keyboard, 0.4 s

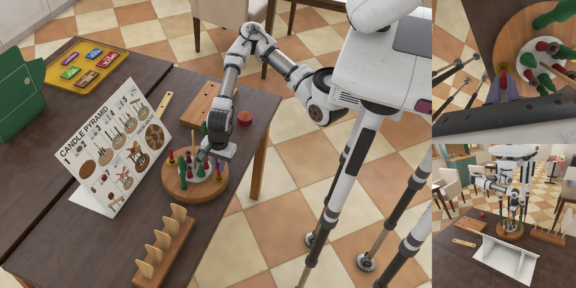R 11 1046 855, 1 100 -1, -91 1 41, 13. Base. Camera 1146, 0 73 68, 100 0 0

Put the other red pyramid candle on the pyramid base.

> f17 x13
